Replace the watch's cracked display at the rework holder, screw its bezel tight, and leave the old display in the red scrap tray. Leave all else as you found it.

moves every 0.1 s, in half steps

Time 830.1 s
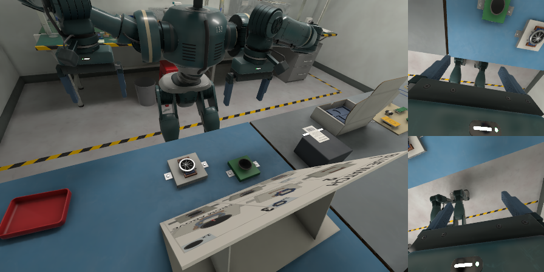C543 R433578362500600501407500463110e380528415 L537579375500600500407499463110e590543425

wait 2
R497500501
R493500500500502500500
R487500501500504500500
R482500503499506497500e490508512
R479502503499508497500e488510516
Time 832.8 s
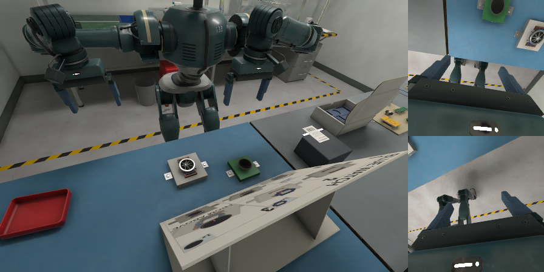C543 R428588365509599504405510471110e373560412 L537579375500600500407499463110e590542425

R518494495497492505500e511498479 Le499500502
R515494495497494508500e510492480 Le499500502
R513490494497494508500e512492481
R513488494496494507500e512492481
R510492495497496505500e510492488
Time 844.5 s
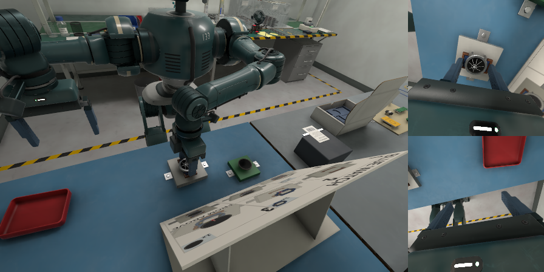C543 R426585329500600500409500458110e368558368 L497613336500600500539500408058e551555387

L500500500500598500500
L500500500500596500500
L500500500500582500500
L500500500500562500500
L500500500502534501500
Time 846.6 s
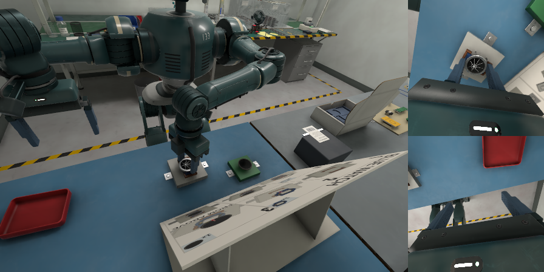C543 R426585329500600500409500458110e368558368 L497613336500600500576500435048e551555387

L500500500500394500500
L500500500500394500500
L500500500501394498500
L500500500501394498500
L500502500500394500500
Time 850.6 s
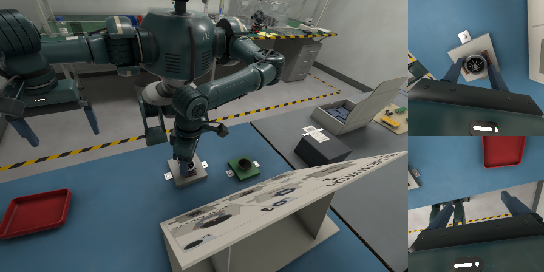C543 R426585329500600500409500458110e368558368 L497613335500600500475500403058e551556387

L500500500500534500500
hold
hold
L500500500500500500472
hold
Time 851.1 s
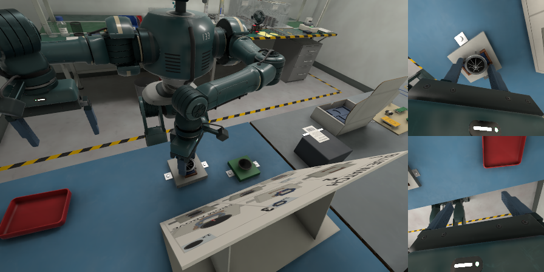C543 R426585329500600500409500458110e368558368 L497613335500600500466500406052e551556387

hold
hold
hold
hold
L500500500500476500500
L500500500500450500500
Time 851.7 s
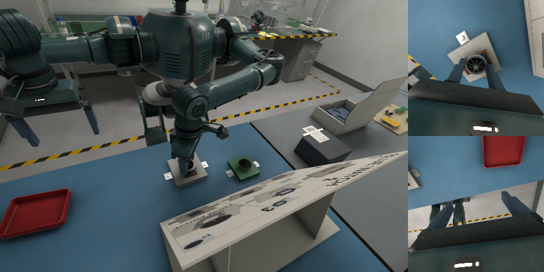C543 R426585329500600500409500458110e368558368 L497613335500600500477500403048e551556387

L500500500500424500500
L500500500500404500500
L500500500500396500500
L500500500500394500500
L500500500498394499500
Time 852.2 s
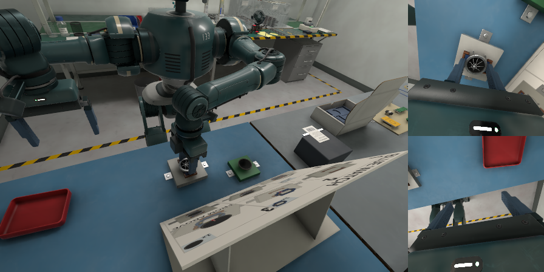C543 R426585329500600500409500458110e368558368 L497613335500600500562500422048e551555387

L500500500498394499500
L500500500500394500500
L500500500500394500500
L500500500501394498500
L502500501501394498500
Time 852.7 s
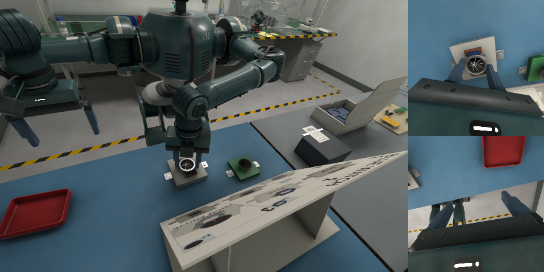C543 R426585329500600500409500458110e368558368 L497612335500600500600500509048e550554387

L502500501500394500500
L502500501500394500500
L500500500500394500500
L500500500501394498500
L502500501501396498500
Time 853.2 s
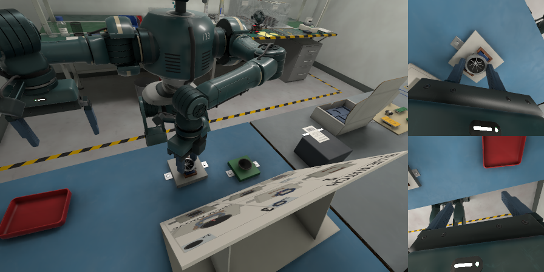C543 R426585329500600500409500458110e368558368 L497612335500600500548500588048e550552387

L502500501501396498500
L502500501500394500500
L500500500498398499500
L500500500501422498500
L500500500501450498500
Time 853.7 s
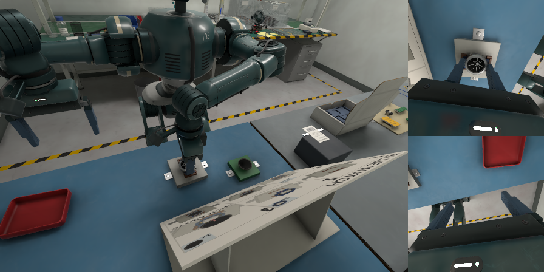C543 R426585329500600500409500458110e368558368 L497612336500600500466500594048e550550388

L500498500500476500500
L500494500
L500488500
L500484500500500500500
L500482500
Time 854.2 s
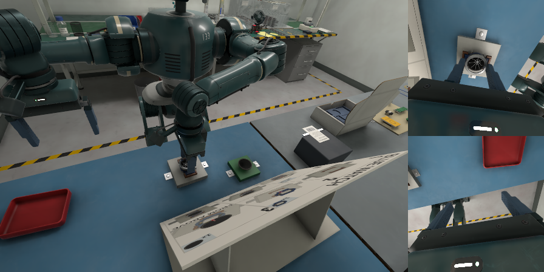C543 R426585329500600500409500458110e368558368 L497610336500600500460500592049e550548388

L500482500
L500486500
L500490500
hold
hold
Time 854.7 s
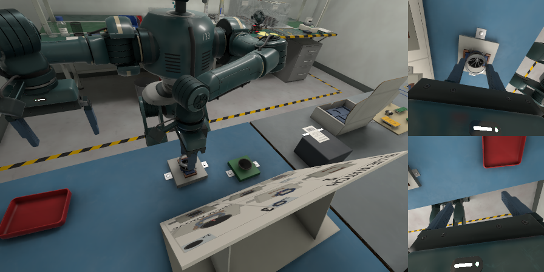C543 R426585329500600500409500458110e368558368 L497607336500600500460500592048e550547388

L500500500
hold
R503500499500500500460 L500498500
R516502501500500500460 L502484501
R536506504500500500460 L507466504
R564510508500500500460 L530454517
R589514509500500500465 L557452534e561460527
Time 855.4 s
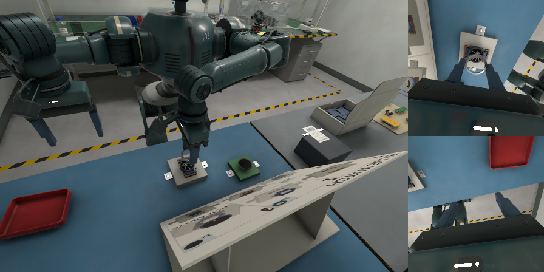C543 R434586330500600500409500458081e372558364 L499601337500600500460500592048e553543390

R603514509 L579462548
R608516510 L588478556
R609516511 L591490558
R608516512501498498500e582496446 L593494559
R607516511e585494452 L594498560
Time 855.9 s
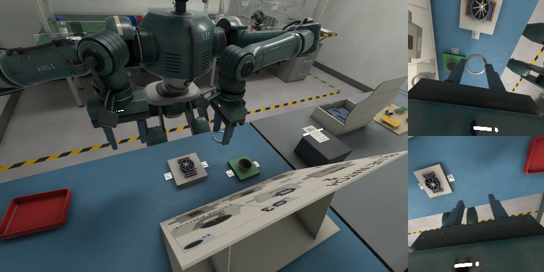C543 R463590333500600500410500457055e392557347 L522595351500600499460501592048e577537403

R608518510e594492458 L594498560
R608522510 L594498558
R603526509 L594498558
R590542508 L593496559
R574554507 L593496559
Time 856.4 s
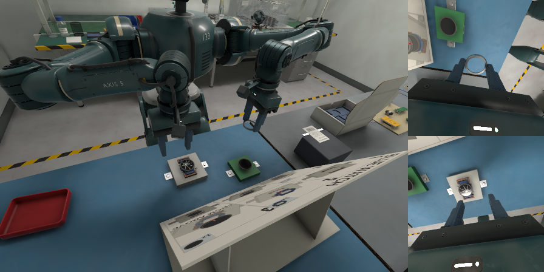C543 R490598335500600500410500457055e416557338 L548594367500600499460500592048e597539424

R543552504 L592498557
R515542503 L592498557
R502524501 L588496556
L581496552
L562498540
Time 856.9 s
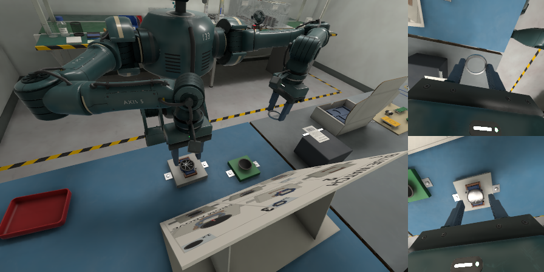C543 R496607336500600500410500457055e421562337 L572593382500600500460500592048e608544448

L540500526
L520500513
hold
hold
hold
hold
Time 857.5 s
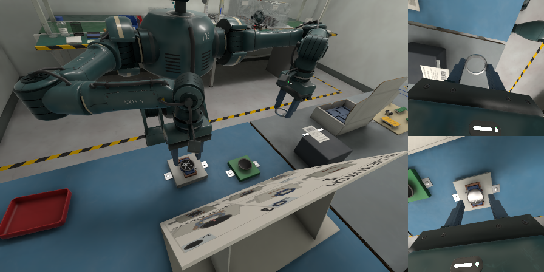C543 R496606336500600500410500457055e421562337 L577593386500600500460500592048e610546453

hold
hold
R501512503
R501524506
R502530504
R501528503
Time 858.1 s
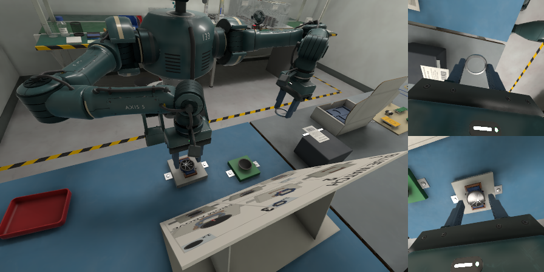C543 R496611337500600500410500457055e421564337 L577593386500600500460500592048e610546453

R500522500
R500514500
hold
R500502500
R500500500500500500486
hold
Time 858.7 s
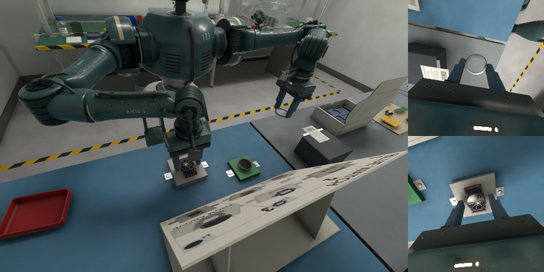C543 R496614337500600500410500457055e421565337 L577593386500600500460500592048e610546453

hold
hold
hold
R500496500
R500490500
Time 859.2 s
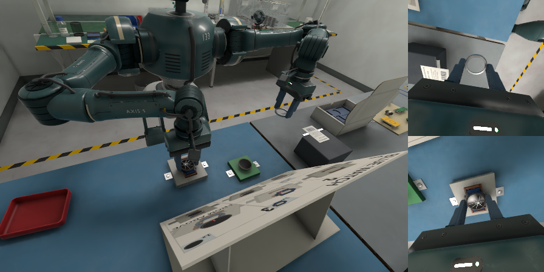C543 R496613337500600500410500457043e421565337 L577593386500600500460500592048e610546453

R500476500
R500464500
R500462500
R500468500
R500482500
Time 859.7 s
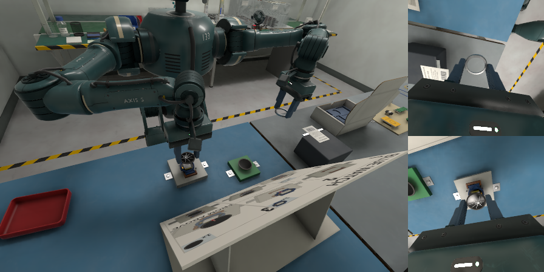C543 R496605337500600500410500457043e421562337 L577593386500600500460500592048e610546453

hold
hold
R487494494e489488502
R472488489 Le499492502
R449482479
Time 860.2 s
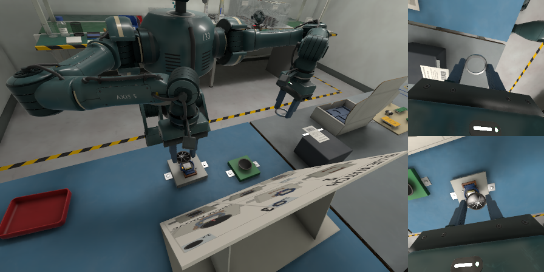C543 R492603335500600500410500457043e418560337 L577593386500600500460500592048e610545453

R430482469
R415484462
R410486459
R405492458
R405496458
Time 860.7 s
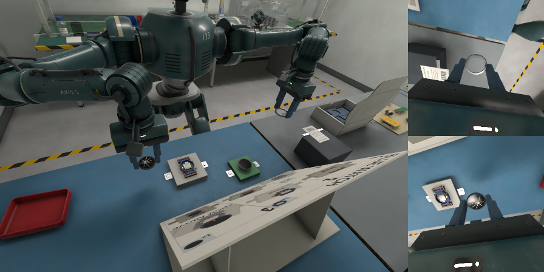C543 R468600325501600500410501457043e399560343 L577593386500600500460500592048e610545453

R405498458
R407500460
R407500460
R405500458
R405500458499500502500e457494537
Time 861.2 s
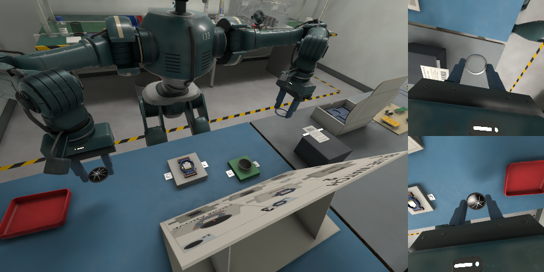C543 R443599314501600500410501457043e382561353 L577593386500600500460500592048e610545453

R405502458
R407504457
R408512458
R413520461
R422524466
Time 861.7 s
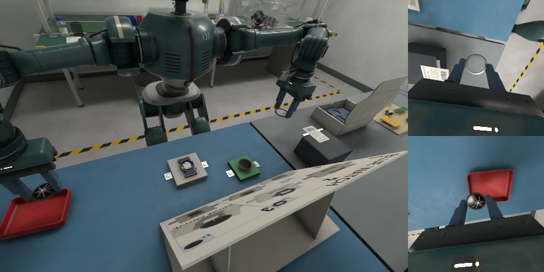C543 R419603303501600500410501457043e374561361 L577593386500600500460500592048e610545453

R444522476
R465520485
R484512492
hold
hold
hold
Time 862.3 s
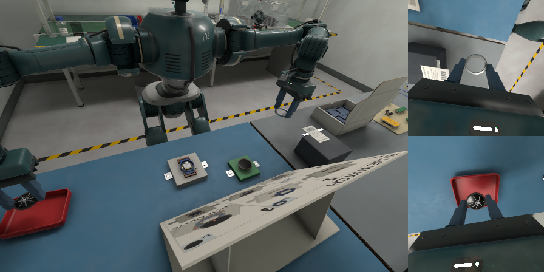C543 R412606300500600500410500457043e372562363 L577593386500600500460500592048e610545453

hold
R502508497
R503520495
R502536494
R502546494
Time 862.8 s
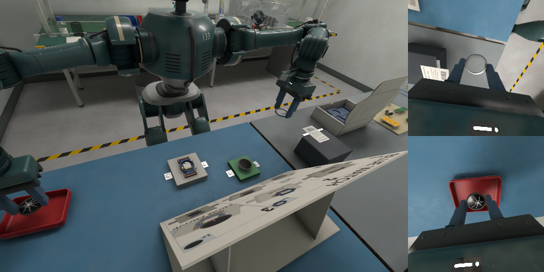C543 R412612299500600500410500457043e372562363 L577593386500600500460500592048e610545453

R502546497
R500536500
R500524500
R500514500500500500509
R500506500
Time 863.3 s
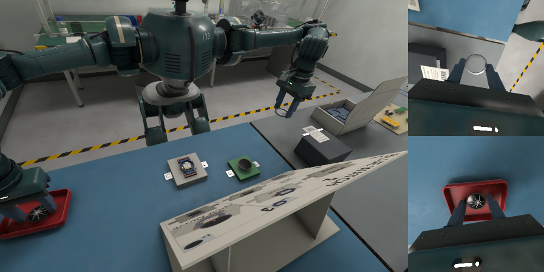C543 R413619299500600500410500457048e372564363 L577593386500600500460500592048e610545453

R500502500
hold
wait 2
R500484500
R500464500
R503438502
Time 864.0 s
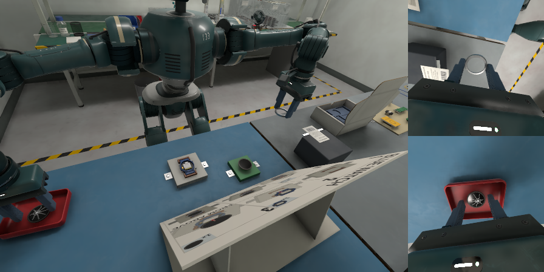C543 R413617299500600500410500457052e372564363 L577593386500600500460500592048e610545453

R514422504e505480492
R544426514
R572444525500500500506
R589468531
R598486532
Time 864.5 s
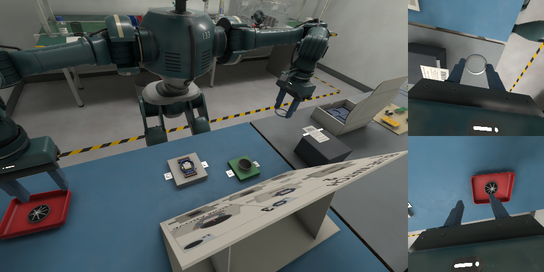C543 R426599303500600500410500457058e377560358 L577593386500600500460500592048e610544453

R600496533e539494465 Le499500502
R600500533
R600500533
R602502534
R602504534
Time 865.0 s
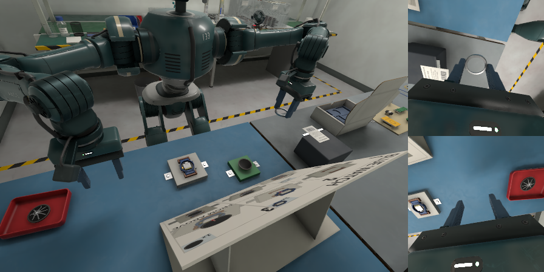C543 R454599312500600500410500457058e389560349 L577593386500600500460500592048e609544453

R600504533
R600502533e571492467
R600502533
R603500533
R601502531
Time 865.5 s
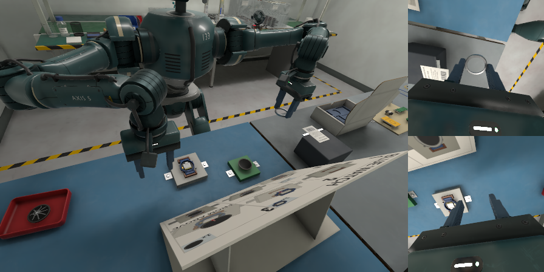C543 R481599321500600500410499457058e409559340 L577593386500600500460500592048e609544453

R600502533
R600502533
R602502534501500498500e590492493
R602502534
R600502533 L500500500
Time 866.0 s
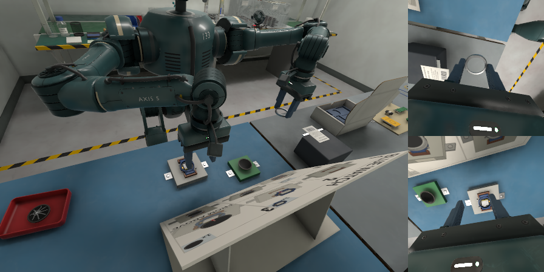C543 R508600330500600500410500457058e434558337 L577593386500600500460500592048e609544453

R600504533
R600504533
R600508533
R592518531
R580530527500500500500e572504532
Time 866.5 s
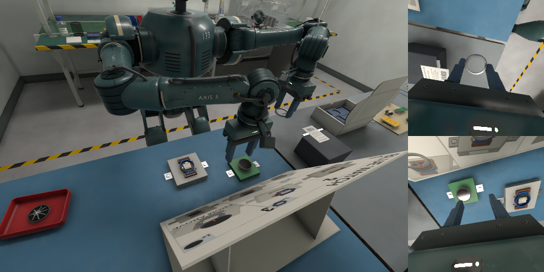C543 R535602339500600500410500457058e460558342 L577593386500600500460500592048e609544453

R550536515
R523532505
R504520500
hold
hold
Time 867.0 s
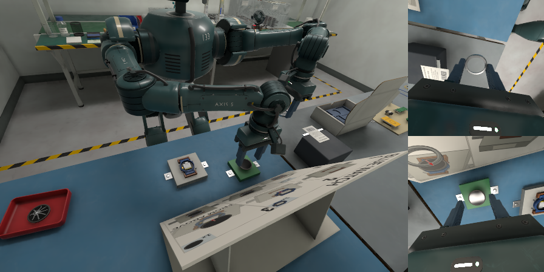C543 R542609341500600500410500457058e467560345 L577593386500600500460500592048e609544453

hold
hold
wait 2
R499510502
R498518503
R496520502
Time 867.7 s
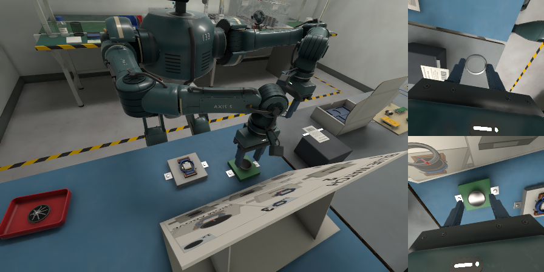C543 R541611342500600500410500457058e466561345 L577593386500600500460500592048e609544453

R497518501
R500516500
R500512500
hold
hold
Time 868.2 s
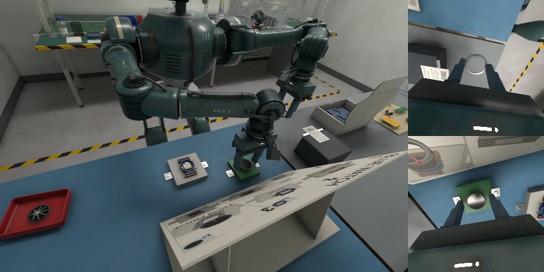C543 R541614342500600500410500457058e466563345 L577593386500600500460500592048e609544453

R500500500500500500483
hold
hold
hold
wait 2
R500490500
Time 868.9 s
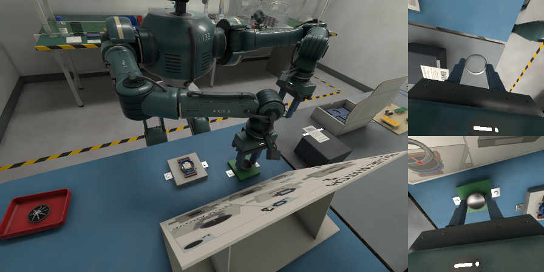C543 R541614342500600500410500457043e466563345 L577593386500600500460500592048e609544453

R497476501
R484458499
R464448496
R439454492
R418470490e421484471
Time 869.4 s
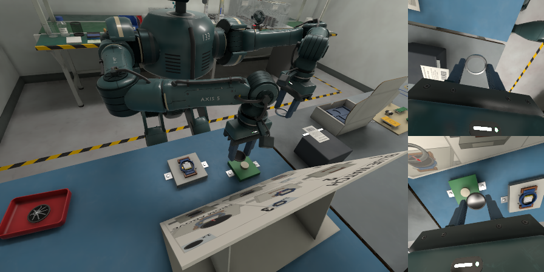C543 R531603341500600500410500457043e458559342 L577593386500600500460500592048e609544453

R408484488
R404494491
R404502491
R403506488
R409512489
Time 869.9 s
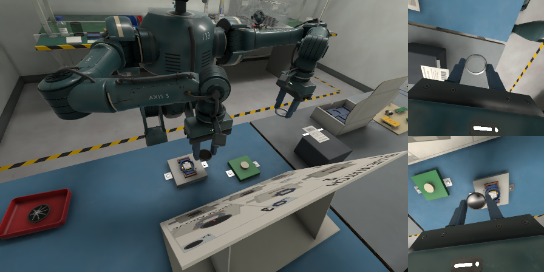C543 R506603338500600500410500457043e433560336 L577593386500600500460500592048e609544453

R422518493
R448522495
R476524497
R494516498
R498506499
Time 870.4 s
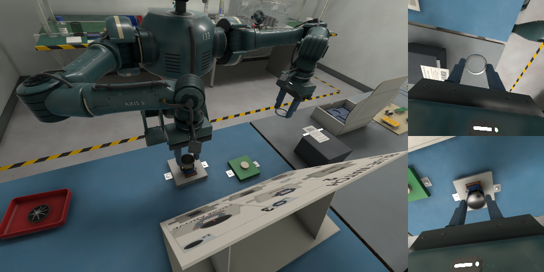C543 R496607337500600500410500457043e421563337 L577593386500600500460500592048e609544453

R500500500
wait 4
R500510500e500496500
R502522501
R502526501
R500524500
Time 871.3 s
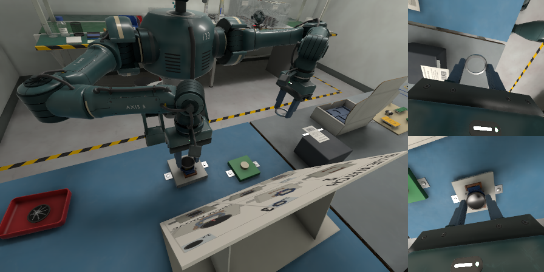C543 R496611337500600500410500457043e421564337 L577593386500600500460500592048e609544453

R501518498
R500514500500500500510
R500508500
hold
hold
hold
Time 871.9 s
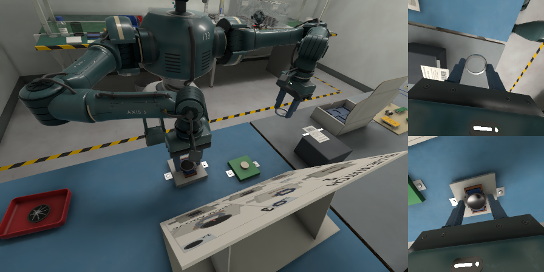C543 R496614337500600500410500457053e421565337 L577593386500600500460500592048e609544453

hold
R500484500 L485500490
R497466501 L468500479
R484446495 L444502464
R468434487 L424504451
